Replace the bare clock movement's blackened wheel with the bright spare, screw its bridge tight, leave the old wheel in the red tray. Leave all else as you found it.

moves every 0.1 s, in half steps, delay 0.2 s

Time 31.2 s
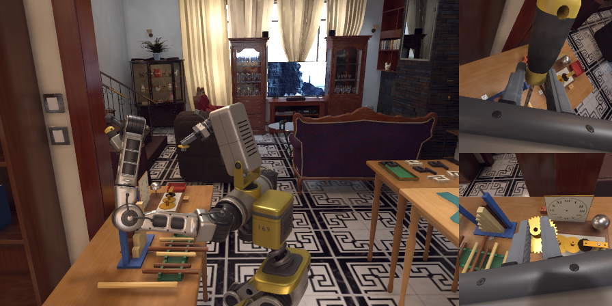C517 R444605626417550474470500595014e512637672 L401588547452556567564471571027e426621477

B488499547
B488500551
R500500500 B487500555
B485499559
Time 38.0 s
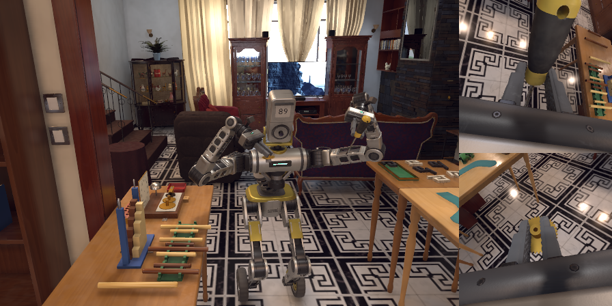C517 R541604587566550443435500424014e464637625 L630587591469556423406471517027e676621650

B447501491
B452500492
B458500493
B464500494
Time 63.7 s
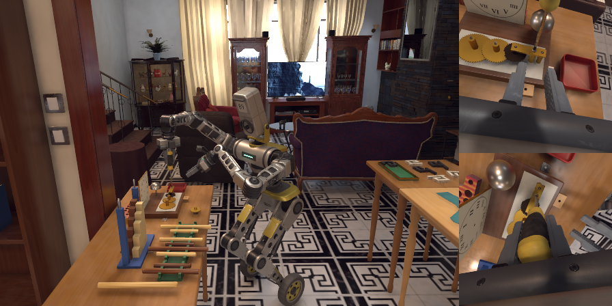C517 R422640667499600499567501574029e449597734 L444657666418558502503500600026e526652609

R500502500499384499500e490512504
R500502500499384499500
R501502499500382500500
R501502499500382500500
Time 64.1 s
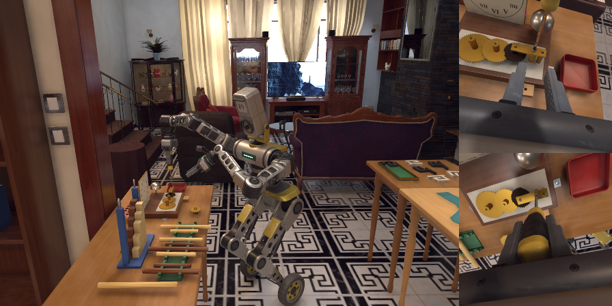C517 R422639667499600498485501599029e447600734 L444657666418558502503500600026e526652609

R500502500500384497500
R501502501500384497500
R501502501499384499500
R501502501499384499500e494508497
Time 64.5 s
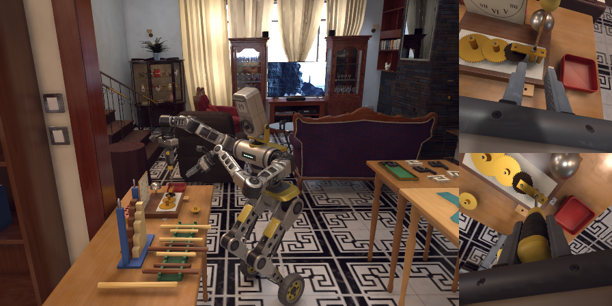C517 R422639667500600499414501551029e444604733 L444657666418558502503500600026e526652609

R501502501501384499500
R501502501501384499500
R501502501501384499500
R501502501501384499500
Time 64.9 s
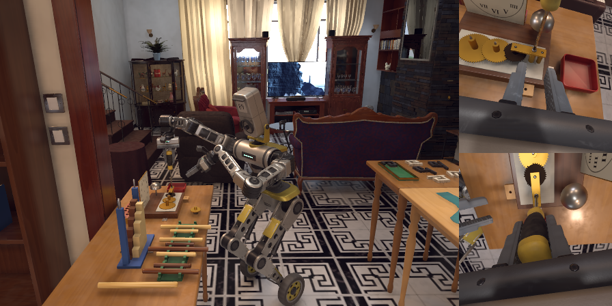C517 R422639667501600500406501466029e443606733 L444657666418558502503500600026e526652609

R500502500501382499500
R500502500501382499500e500504494
R501502501500384500500e503492500
R501502501500384500500
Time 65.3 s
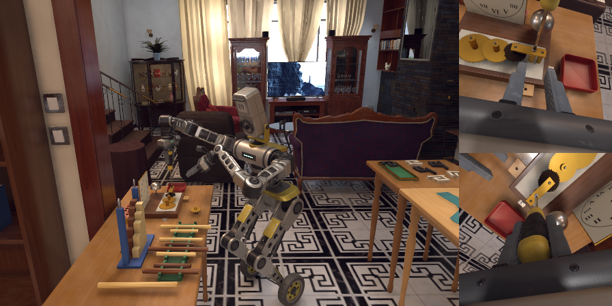C517 R422639667501600501467501405029e442608732 L444657666418558502503500600026e526652609

R499500501501392499500
R500494500501438499500e504496496
R500488500500494500500
R501486501500552500500e513478499
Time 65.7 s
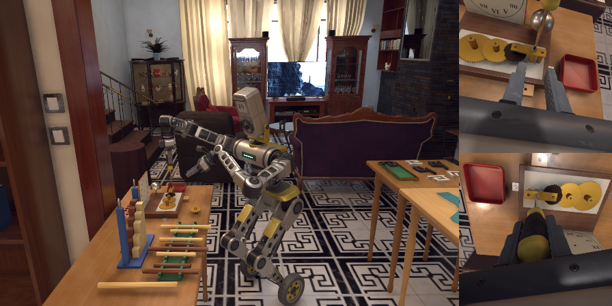C517 R422639667500600501537501407029e442608732 L444657666418558503503500600026e526652609

R500492500501596499500e514478497
R500496500500612500500
R501500499500614500500
R500500500500616500500
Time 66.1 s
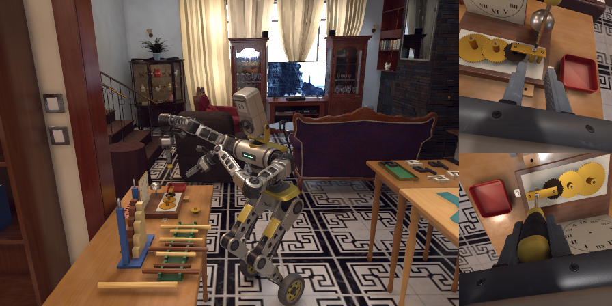C517 R422637667501600501478501402029e445604732 L444657666418558502503500600026e526652609

R500500500500616500500
R500500500500614500500e508486503
R500498500500614500500
R501498499500614500500
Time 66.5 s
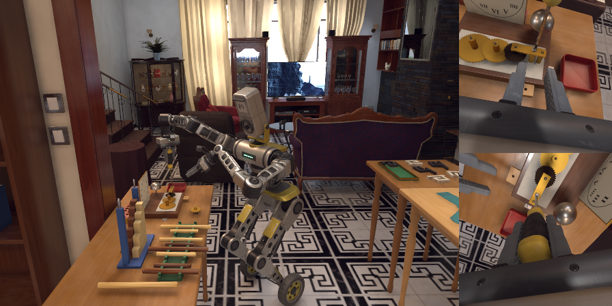C517 R422638667502600500411501454029e446602732 L444657666418558502503500600026e526652609

R500498500500616500500
R500500500501616499500e511482500
R499500499501614499500
R499498499501614501500
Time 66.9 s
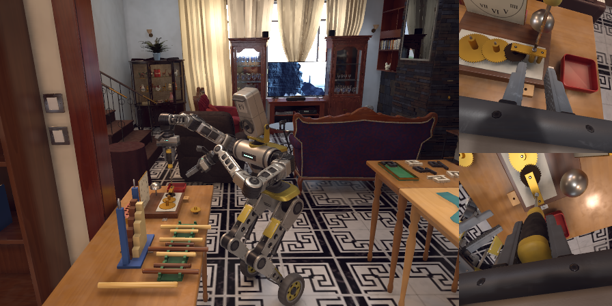C517 R422637667501600499408502539029e448599733 L444656666418558502503500600026e526652609

R500500500501616501500
R501500501500616500500
R500500500500614500500
R500498500500614500500
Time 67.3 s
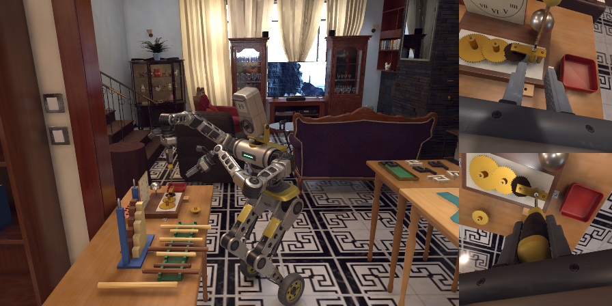C517 R422638667500600499471501596029e450596733 L444657666418558503503500600026e526652609

R500498500500616500500e506496497
R499500501500616500500
R499500501500616500500e504496496
R500500500500614500500e497502497
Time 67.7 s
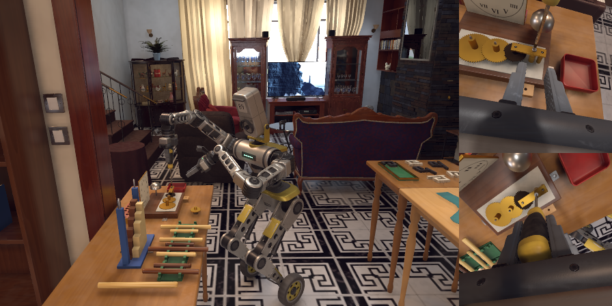C517 R422638667499600499555501584029e452594733 L444657666418558502503500600026e526652609

R500504500501606499500
R499510501501568499500
R501512499500516500500
R500508500499454501500
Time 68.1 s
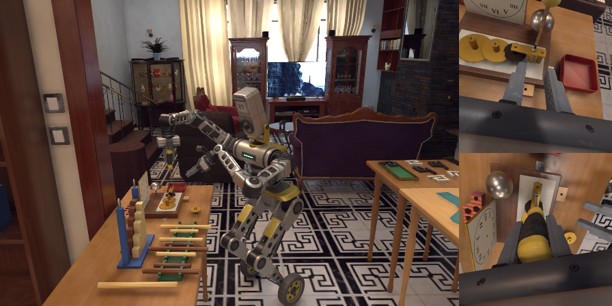C517 R422639667499600501596501527029e452594732 L444657666418558502503500600026e526652609

R500502500500406500500
R500502500500388500500
R500502500499384499500
R500502500499384499500
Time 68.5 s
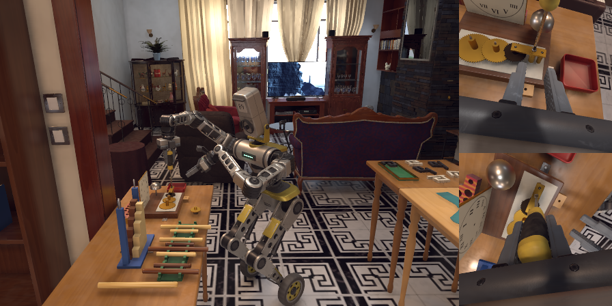C517 R422639667498600500567501574029e450596733 L444657666418558503503500600026e526652609

R500500500500384500500e491510503
R501500499500384500500
R501500499500384500500
R501500501499384499500
